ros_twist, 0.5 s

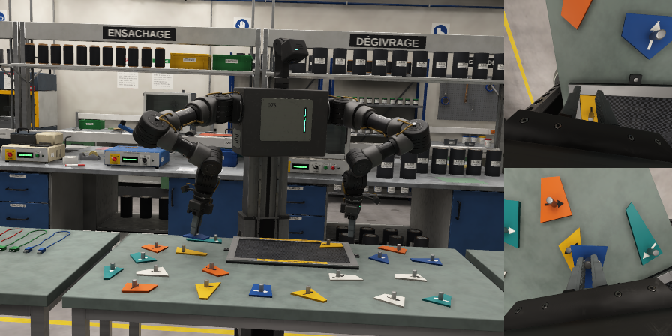R 249 -378 75, -12 -16 -98, -80 60 0, 12. L 331 211 68, -12 6 -99, 82 -55 -13, 29. Base. Camera 2172 -731 581, -95 28 -14, 28 96 4

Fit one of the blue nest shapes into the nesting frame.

right_twist: {linear: {x: 0.197, y: 0.184, z: 0.000}, angular: {x: 0.00, y: 0.00, z: 1.25}}
right_gripper: {position: 0.000}
left_twist: {linear: {x: 0.032, y: 0.097, z: 0.001}, angular: {x: 0.21, y: 0.08, z: 0.94}}
left_gripper: {position: 0.029}
cmd_vel: {linear: {x: 0.000, y: 0.000}, angular: {z: 0.000}}
